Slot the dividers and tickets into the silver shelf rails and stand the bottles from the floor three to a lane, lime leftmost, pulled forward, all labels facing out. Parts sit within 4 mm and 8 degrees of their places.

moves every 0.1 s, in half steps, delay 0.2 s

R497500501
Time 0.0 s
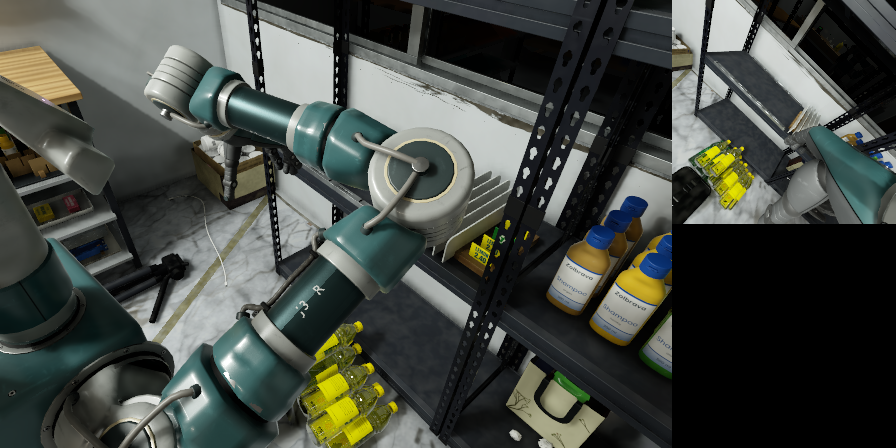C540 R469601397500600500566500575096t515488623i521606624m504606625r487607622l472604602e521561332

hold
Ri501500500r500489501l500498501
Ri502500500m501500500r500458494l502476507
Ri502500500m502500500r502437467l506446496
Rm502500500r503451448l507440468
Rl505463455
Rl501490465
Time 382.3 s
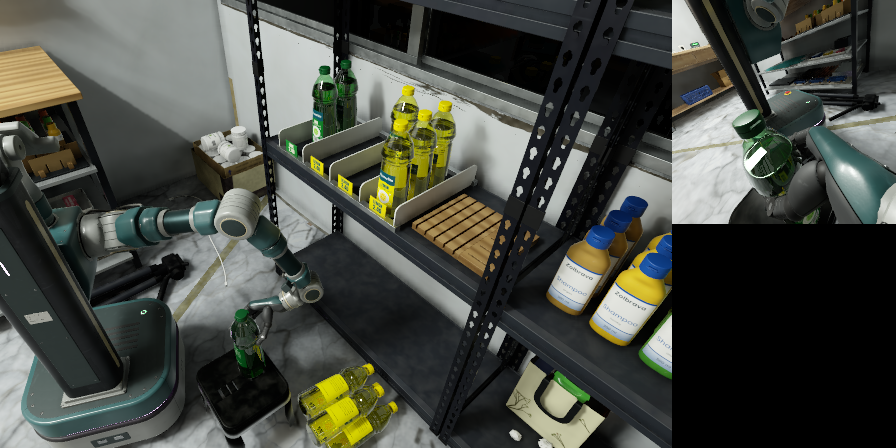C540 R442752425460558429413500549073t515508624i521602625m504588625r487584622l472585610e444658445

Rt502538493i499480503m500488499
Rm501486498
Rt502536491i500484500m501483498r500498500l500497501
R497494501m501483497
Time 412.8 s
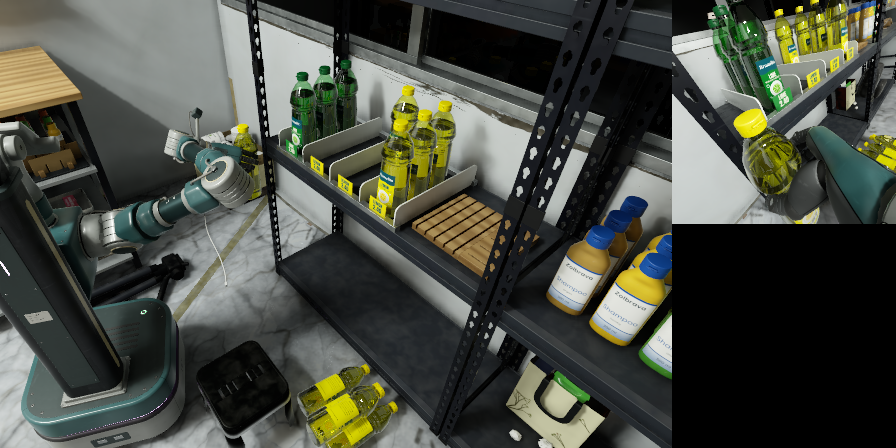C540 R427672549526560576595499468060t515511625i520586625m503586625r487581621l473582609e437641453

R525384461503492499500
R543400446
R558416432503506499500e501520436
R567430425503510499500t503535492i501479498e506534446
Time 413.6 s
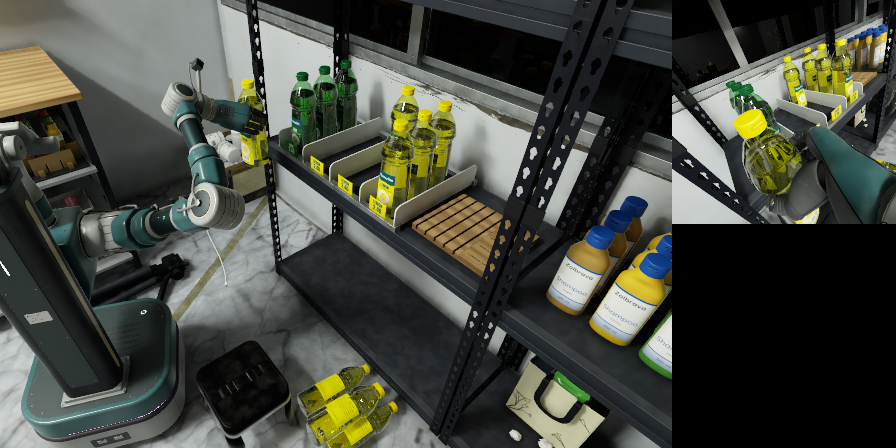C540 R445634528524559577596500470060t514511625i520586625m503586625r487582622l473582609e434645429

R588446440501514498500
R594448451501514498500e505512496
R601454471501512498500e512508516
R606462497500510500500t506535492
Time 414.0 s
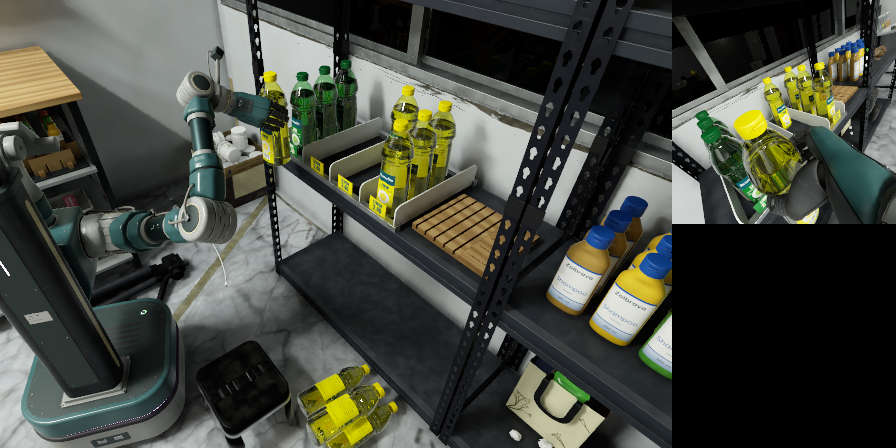C540 R464623513531559574592500461060t513511625i521586626m504586625r487582622l473582609e433647423

R603474530
R596486558501504498500
R592498577
R590504580
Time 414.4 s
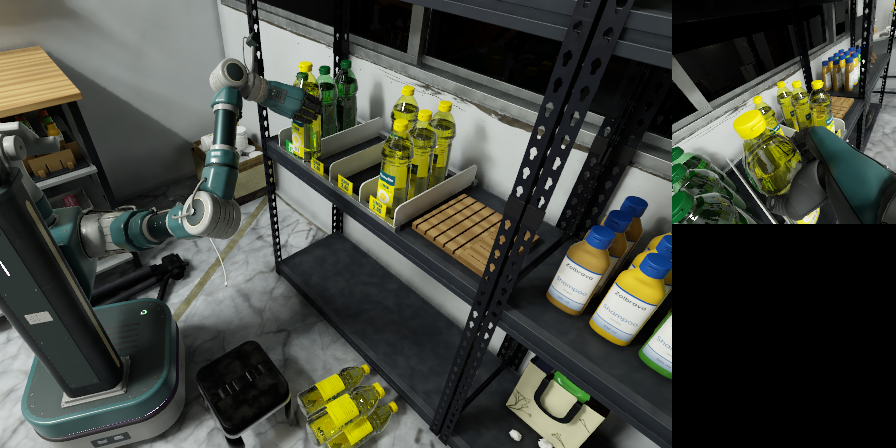C540 R485617512535560572590501456060t514511625i521586626m504586625r487582621l473582609e434645429

R587514581
R585520577
R578526573
R570532566
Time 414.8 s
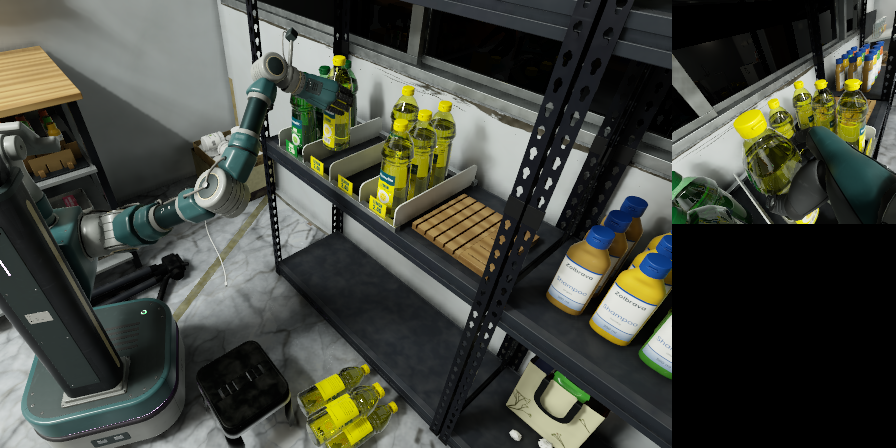C540 R508620530535560572590500456060t514511625i521586626m504586625r487582622l473582609e437641450

R558534555
R546530543
R531522530
R518518520
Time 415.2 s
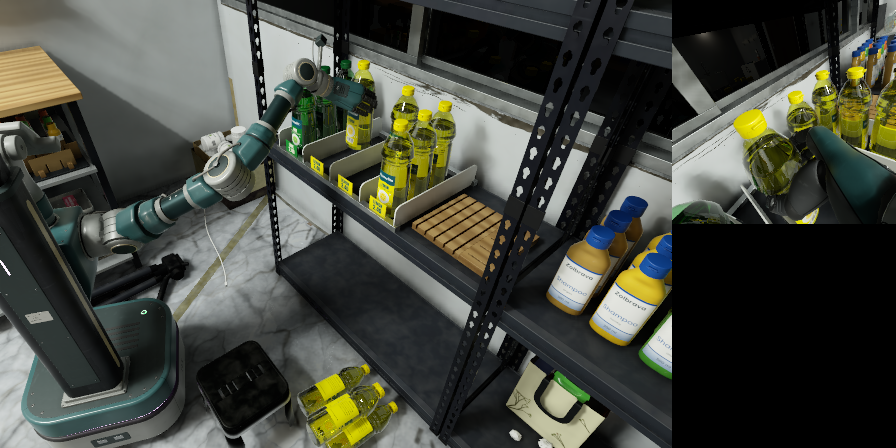C540 R524628543535560572590500456060t514511625i521586626m504586625r487582622l473582609e437642466

R507510511
R501502505501502498500
hold
hold
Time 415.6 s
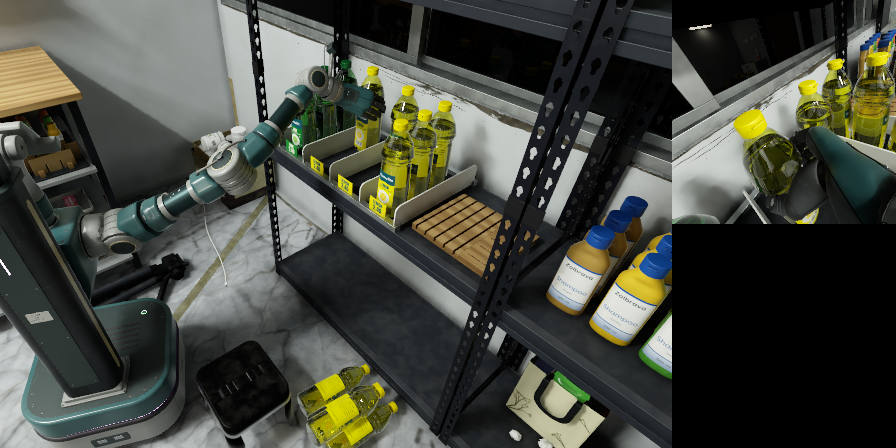C540 R529632548536559572590500455060t514511625i521586626m504586625r487582622l473582609e437643470

hold
hold
hold
R496494495t506535492
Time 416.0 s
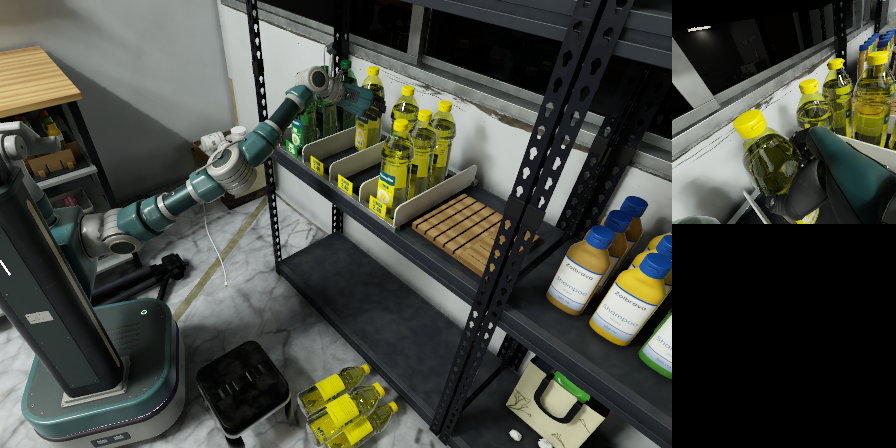C540 R529632548537559572589500455060t514511625i521586626m504586625r487582622l473582609e437643471

R492494493
hold
hold
hold
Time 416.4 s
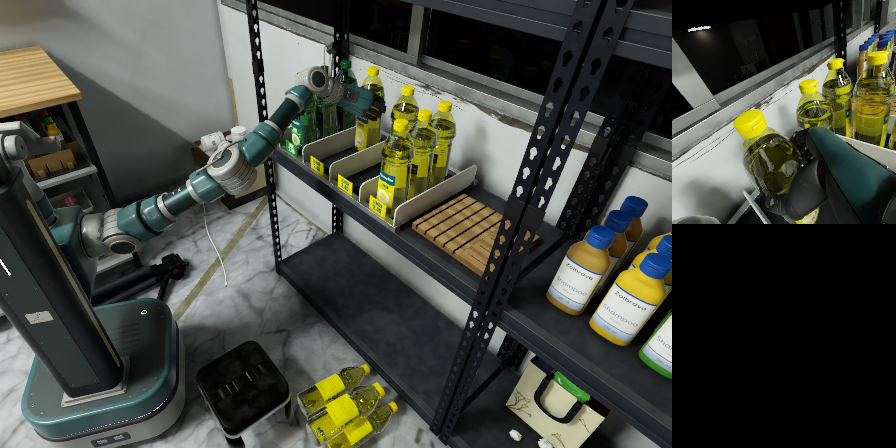C540 R528632548537559572589500455060t515511625i521586626m504586625r487581622l473582609e437643470

R501500498501498498500
R506506501502498497500
R506512501
R500512500501498498500e511524502
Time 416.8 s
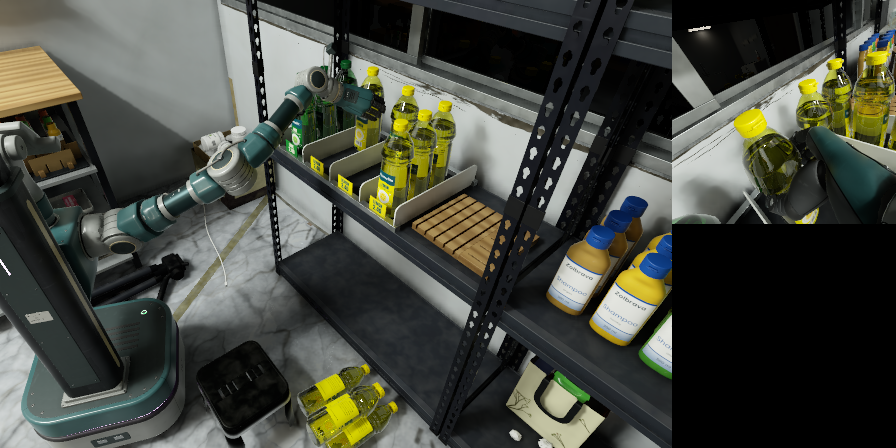C540 R529633548536559572590499455060t515511625i521586626m504586625r487581621l473582609e438644470

R497508498e510522499
R498508496t504527495i500484499m500491499r500497500
R498502496t501509500i500495500m500497500r500499500
Rt500499500i500501500m500501500r500501500
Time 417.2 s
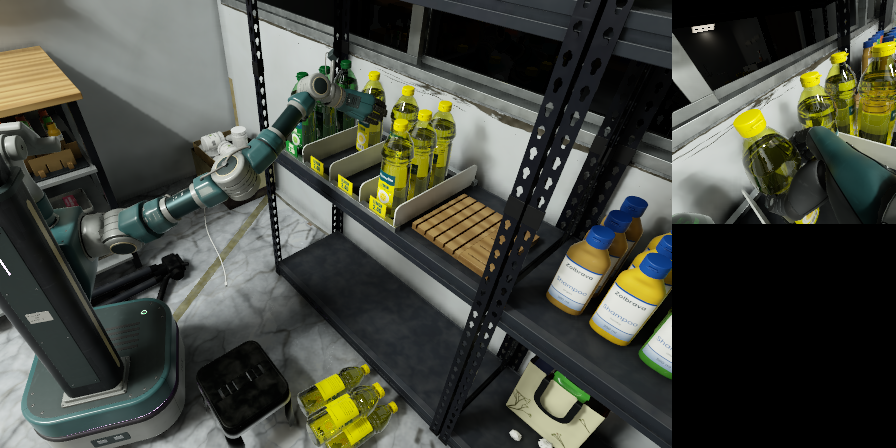C540 R530636548536558573590499456060t515511625i521586626m504586625r487581621l473582609e439647469

Rt500499500i500501500m500501500r500502500l500502500
Rt501500500i500502500m500502500r500502500l500503500
Rt501500500i500502500m500502500r500503500l500503500
Rt500496500i500505500m500505500r500507500l500506500
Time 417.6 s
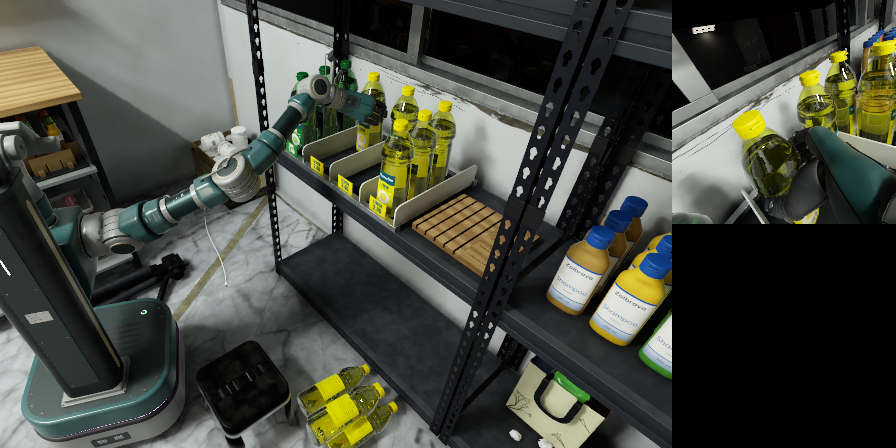C540 R530636548537558573590498456066t515507625i521588625m503588626r487583622l473583609e440648469

R498502499t500488499i500510500m501510500r500512500l500511498
Rt500488499r501510500l500509497
Rt500494500i500503500m500503500
Rt500501500i500498500m500498500l499503499
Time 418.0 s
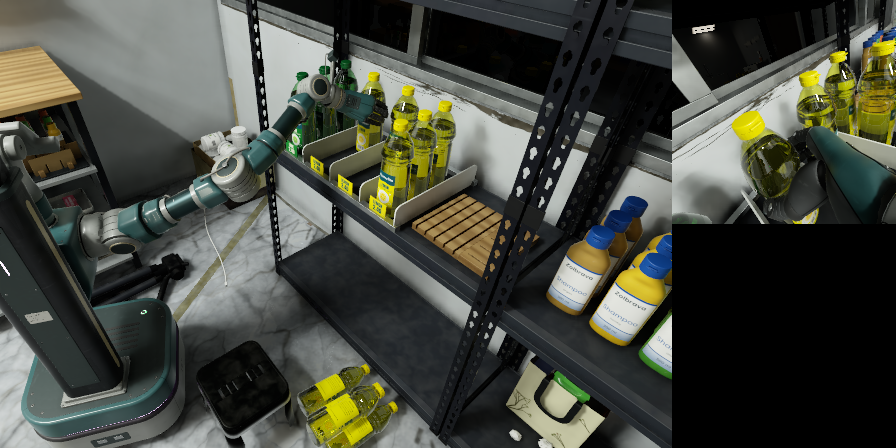C540 R530636548536558573590499456082t515500624i521597626m504596626r487593622l473594608e440648469

Ri500496500
hold
hold
hold
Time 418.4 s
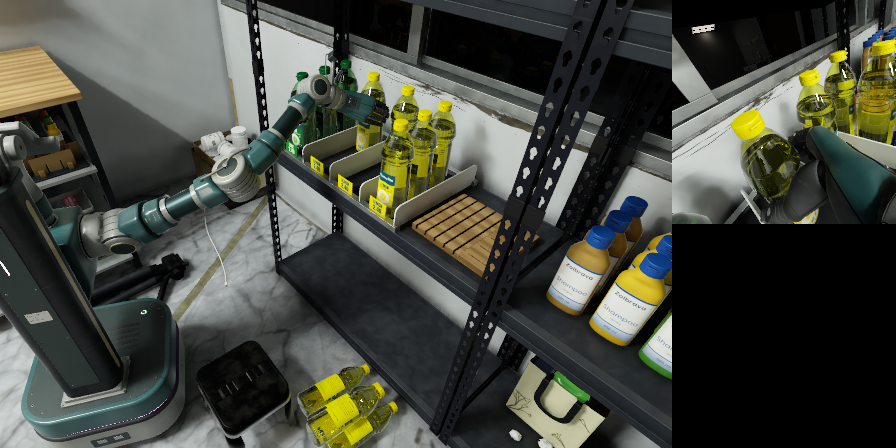C540 R530637548536558573590499456082t515498624i521595626m504596626r488596622l472596606e440648469

hold
hold
hold
R498500499
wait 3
R497498501t500503501r500498500l500498501
R498500503t500509501i500497501m500498500r500495500l500495502
Rt500505500i500496500m500496500l500496502
Rt500508500i500491500m500490500r500492500l500493502
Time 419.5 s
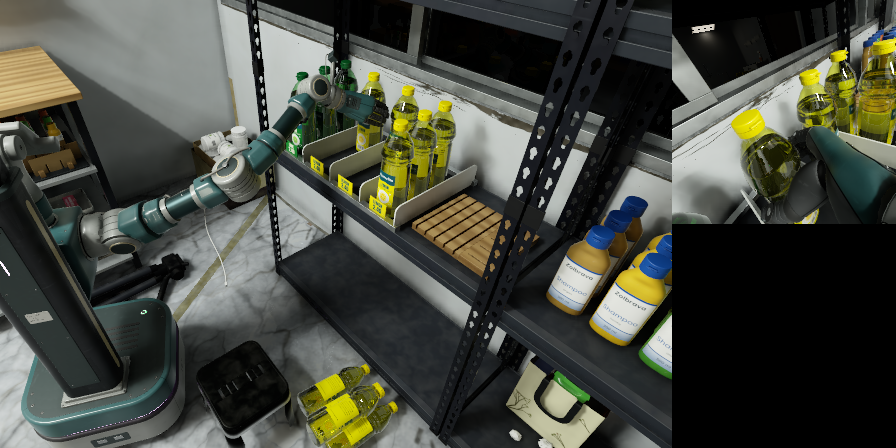C540 R530637549536558573590499456080t515500625i521595626m504595626r488595622l472596607e439648470

Rt500508499i500491499m500488499r500488500l500491501
Rt500509500i500490500m500488500r500489500l500489501
Rt500507500i500498500m500499500r500499500l500500499
Rt501523498i500492500m500496499r500503500
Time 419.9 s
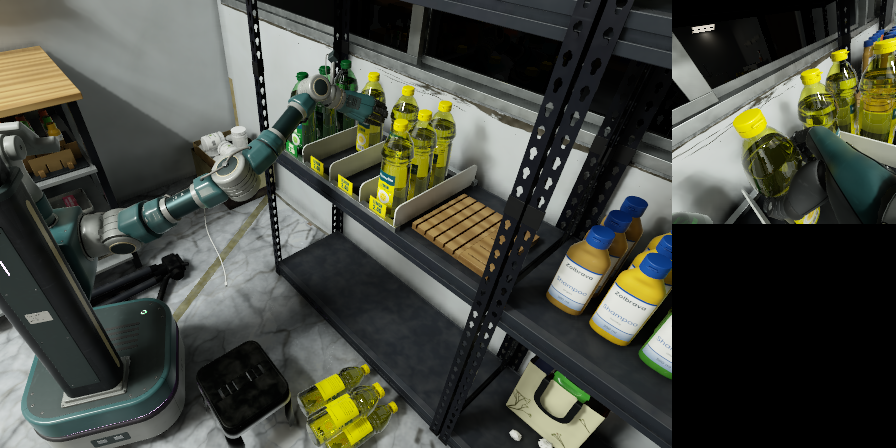C540 R530637549536558573590499456066t515507625i521588626m504588626r488585622l473587610e439648470

Rt502538493i500484499m500492498
Rt502538492i500482498m500490498r500497500
Rt503539491i500477498m500485498r500495500l500498500
R499498497i499476497m501484498l500496500
